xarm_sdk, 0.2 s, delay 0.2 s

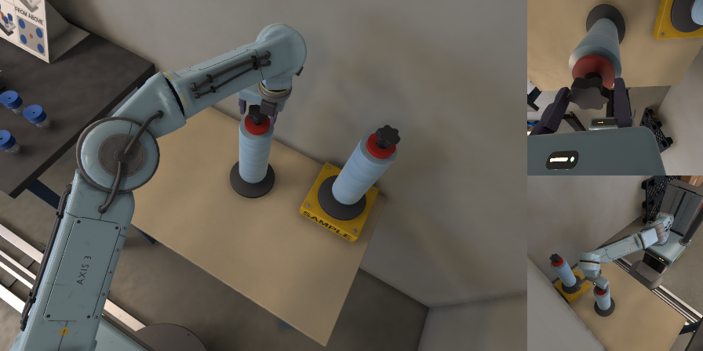R 725 4 1075, 0 -1 -100, 17 -99 1, 65. Camera 304 -171 1648, 43 18 -88, 50 -86 7
arm.set_servo_cartesian([725.4, 4.0, 1074.7, 179.3, -0.2, 9.7])
arm.set_gripper_position(769)

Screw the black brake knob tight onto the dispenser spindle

arm.set_servo_cartesian([747.9, 20.8, 1074.4, 179.7, 0.2, 62.0])
